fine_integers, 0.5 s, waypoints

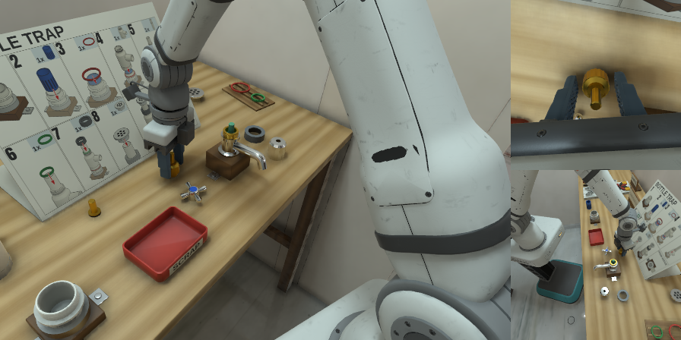R 583 68 845, 0 0 -100, 61 -80 0, 41. Camera 51 268 1332, 59 -47 -65, -53 -84 12
58325,6827,84497,-29767,-10029,3,4141

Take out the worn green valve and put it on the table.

57983,5119,94240,-29764,-10044,-3,4141
